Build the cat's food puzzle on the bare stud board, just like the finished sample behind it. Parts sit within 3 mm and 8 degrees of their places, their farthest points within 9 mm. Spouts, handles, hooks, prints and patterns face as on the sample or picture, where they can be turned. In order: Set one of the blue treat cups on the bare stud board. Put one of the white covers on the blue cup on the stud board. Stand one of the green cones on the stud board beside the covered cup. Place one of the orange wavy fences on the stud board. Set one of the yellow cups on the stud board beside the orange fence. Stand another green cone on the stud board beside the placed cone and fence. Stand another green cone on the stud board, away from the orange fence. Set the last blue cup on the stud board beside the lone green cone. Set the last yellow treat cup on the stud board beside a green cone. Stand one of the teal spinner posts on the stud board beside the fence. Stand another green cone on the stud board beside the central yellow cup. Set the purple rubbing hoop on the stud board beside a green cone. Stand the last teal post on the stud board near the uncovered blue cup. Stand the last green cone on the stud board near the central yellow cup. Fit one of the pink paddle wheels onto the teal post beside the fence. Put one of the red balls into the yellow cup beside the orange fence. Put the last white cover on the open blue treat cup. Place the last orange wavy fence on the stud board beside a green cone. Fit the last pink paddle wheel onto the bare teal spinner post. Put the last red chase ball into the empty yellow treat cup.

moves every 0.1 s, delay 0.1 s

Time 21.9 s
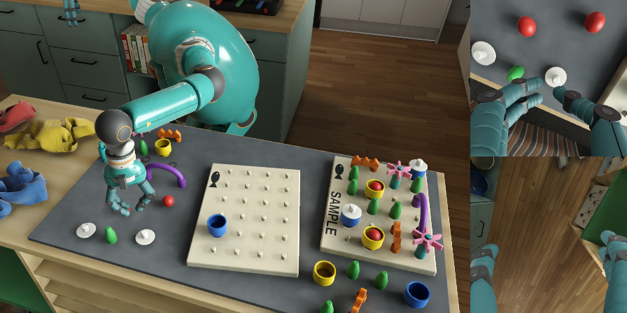C540 R335649654500600500514500401126t500425646i512574647m488574647e367620714 L429671411496600499600504506019t500518644i512482646m488482646e475624470

L450498503500515500500e455498497
L453502503500514500500
L457505502500513500500
L468511501500510500500
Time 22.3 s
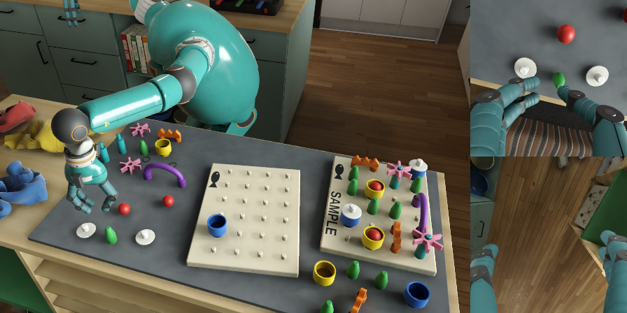C540 R335649654500600500514500401126t500425646i512574647m488574647e367620714 L411671412497600501599503487022t500520645i512481646m488481646e460624469

L479515501500506500500
L490515500499503500500
L496510500
L500505500
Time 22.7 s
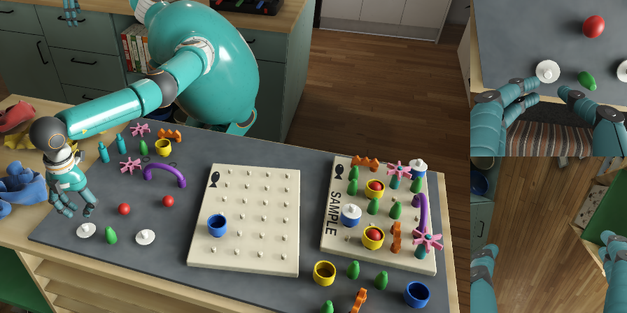C540 R335649654500600500514500401126t500425646i512574647m488574647e367620714 L400677413497600501597503476022t500520645i512481646m488481646e451627469

hold
hold
L500500500
L500501500
L500505501
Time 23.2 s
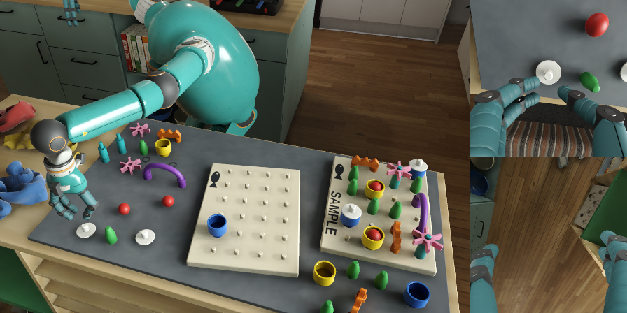C540 R335649654500600500514500401126t500425646i512574647m488574647e367620714 L400678413497600500597503476022t500520645i512481646m488481646e451627469

L500511502
L501517502501500501500
L501521502
L500520502
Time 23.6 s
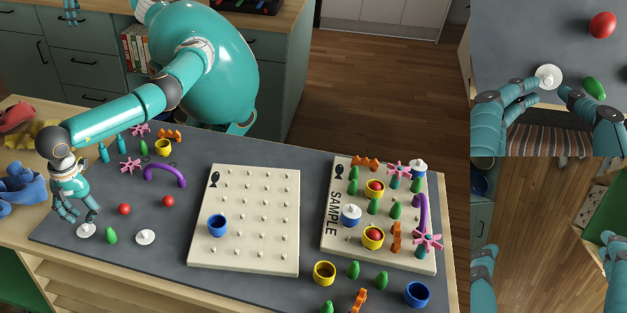C540 R335649654500600500514500401126t500425646i512574647m488574647e367620714 L400683414496600501597504476022t500520645i512481646m488481646e453629469

L500516501t500496500i500503500m500503500
L501510500i500504500m500504500
L500506500t500496500i500504500
L500503500t500496500i500504500m500504500
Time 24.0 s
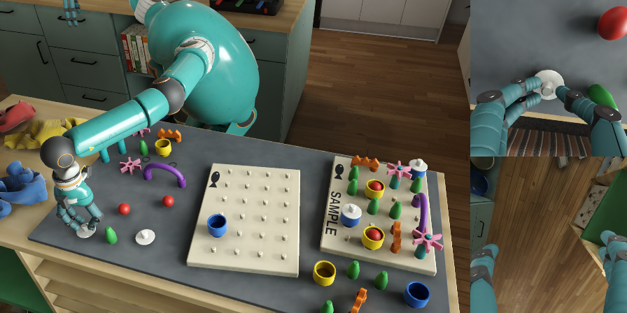C540 R335649654500600500514500401126t500425646i512574647m488574647e367620714 L401689414496600501597504476015t500516645i512484646m488484646e455631468

Lt500496500i500504500m500504500
Lt500496500i500504500m500504500
Lt500496500i500504500m500504500
Lt500501500i500504500m500499500
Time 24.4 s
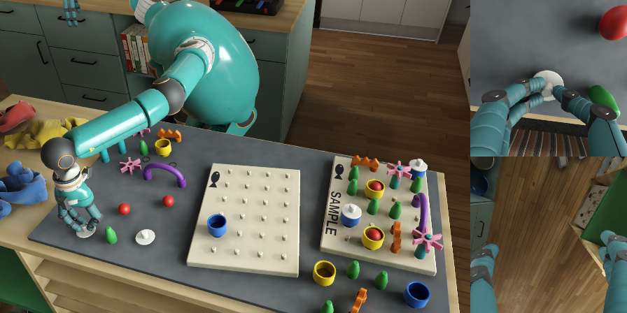C540 R335649654500600500514500401126t500425646i512574647m488574647e367620714 L400690414496600501597504476009t500513646i512488646m488487647e455631468

Li500505500
L500499500t500492497i500504498m500506498
L500493500t500481492i500511495m500514495
L501484500t500480490i500511494m500515494
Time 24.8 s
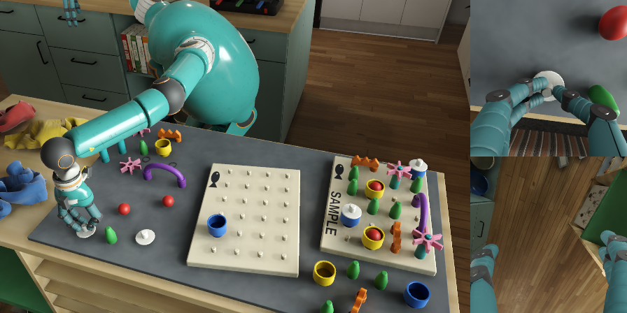C540 R335649654500600500514500401126t500425646i512574647m488574647e367620714 L400689414496600501597504476005t500511645i512491646m488488646e455631468

L506476500t500482491i500512494m500515494
L513471499t500482491i500513494m500516493e507485502
L527472498t500482491e521485502
L540476498
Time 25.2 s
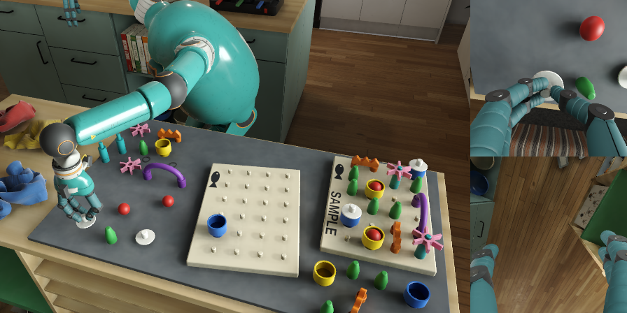C540 R334649654500600500514500401126t500425646i512574647m488574647e367620714 L406677414496600501597504476003t500510644i512491646m488488646e459626469

L550482497m500517493
L553487496
L555490497
L555490497
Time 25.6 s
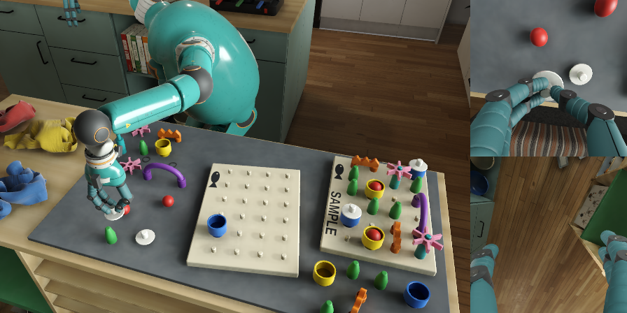C540 R335649654500600500514499401126t500425646i512574647m488574647e367620714 L429671412496600501597504476003t500510644i512492646m488488646e477624470

L555490497
L555490496
L555490496
L555490496
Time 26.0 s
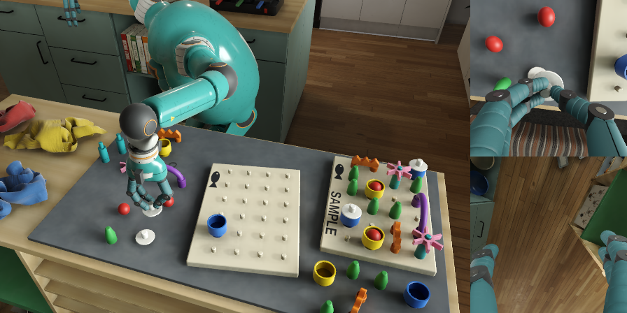C540 R335649654500600500514499401126t500425646i512574647m488574647e367620714 L453666410496600501597504476003t500510644i512492646m488488646e491624474

L554491497
L554493497500500499500
L550500497e517505507
L542508497
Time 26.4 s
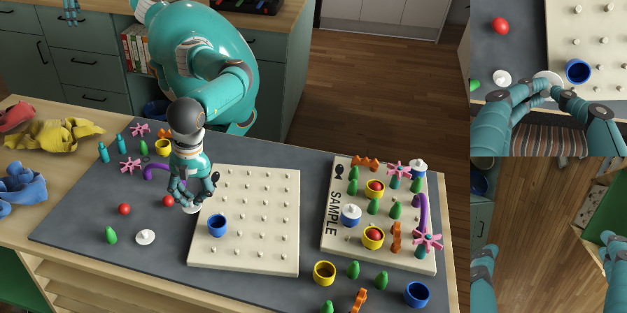C540 R335649654500600499514499401126t500425646i512574647m488574647e367620714 L476664409496600500597504476003t500510644i512492646m488488646e500625477

L528516498
L516519499
L506515500
L502509500
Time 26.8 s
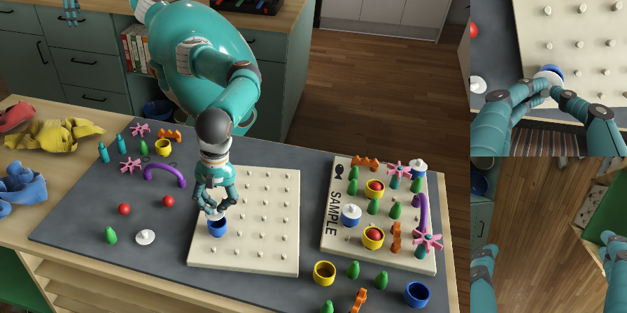C540 R335649654500600500514500401126t500425646i512574647m488574647e367620714 L484671408497600501597504476003t500510644i512492646m488488646e504626479

L500504500
hold
hold
L500501499500500502500
L501502498499500504500
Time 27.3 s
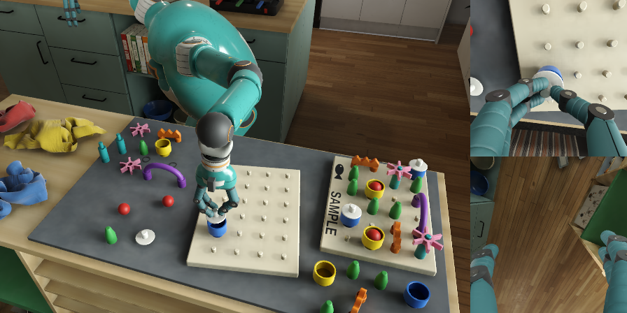C540 R335649654500600500514500401126t500425646i512574647m488574647e367620714 L484672408497600501597504476003t500510644i512492646m488488646e504627479

L502503498499500505500t500483492m500518492
L502504498499500505500
L502505499
L501505500
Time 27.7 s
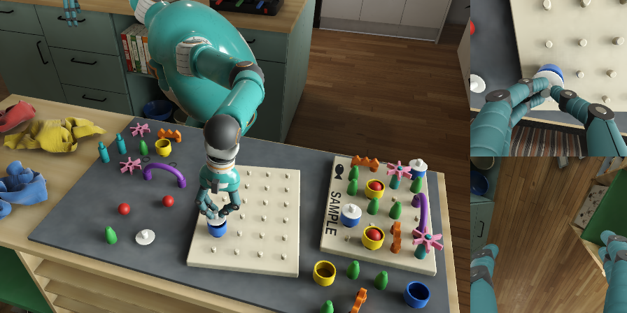C540 R335649654500600500514500401126t500425646i512574647m488574647e367620714 L485673407490599500597510476003t500510645i512492646m488488646e506627480

L499505500
L499505500
L500504500
Lt500481490m500518491
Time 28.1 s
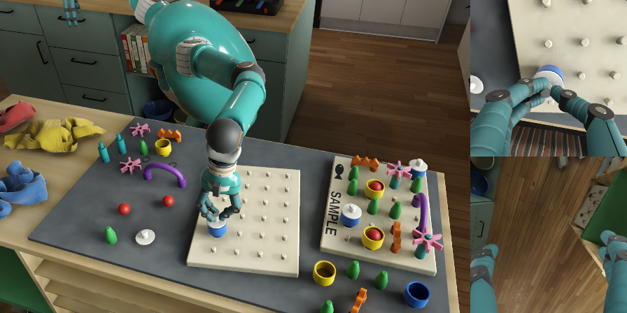C540 R335649654500600500514500401126t500425646i512574647m488574647e367620714 L485676407489599499597510476003t500510645i512492646m488488646e506628480

L500501500
hold
hold
Lt500486493i500509496m500514494
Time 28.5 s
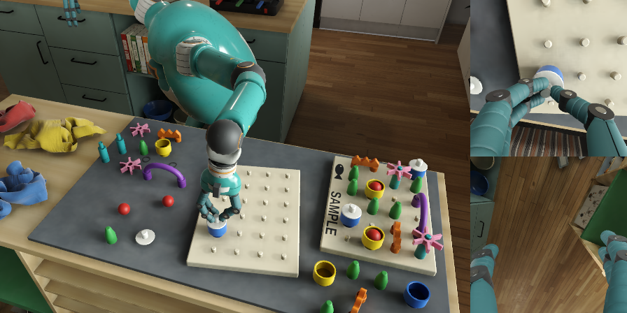C540 R335649654500600500514500401126t500425646i512574647m488574647e367620714 L485676407489599499597510476003t500510645i512492646m488488646e507628480

L500499500t500495498i500503499m500505498
Lt500501500i500499500m500499500
L500499500t500502500i500498500m500498500
Lt500503500i500497500m500497500
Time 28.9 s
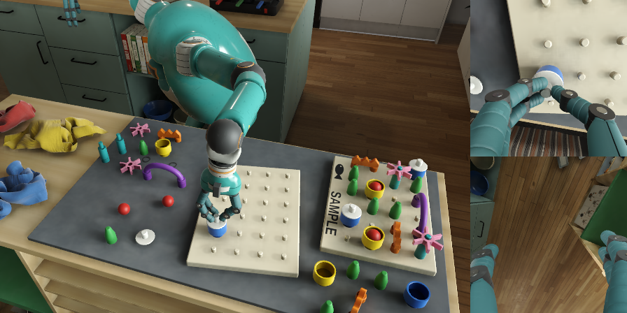C540 R335649654500600500514500401126t500425646i512574647m488574647e367620714 L485676407489599499597510476007t500512645i512490646m488486646e506628480

Lt500504500i500496500m500496500
Lt500505500i500493500m500496500
hold
L500499500t500503500i500496501m500499500
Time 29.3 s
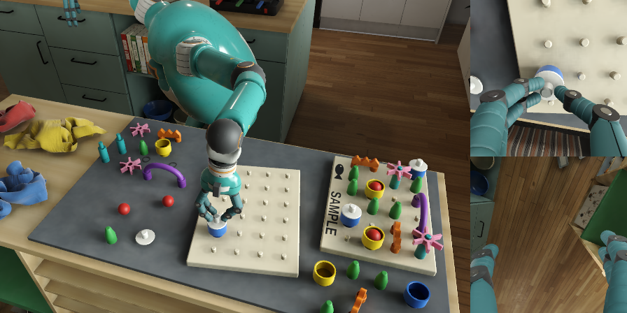C540 R335649654500600500514500401126t500425646i512574647m488574647e367620714 L485676407489599499597510476017t500517645i512484646m488482646e506628480

L499492500m500501500
L495486499m500501500
L486482499500501499500
L475481500501502499500
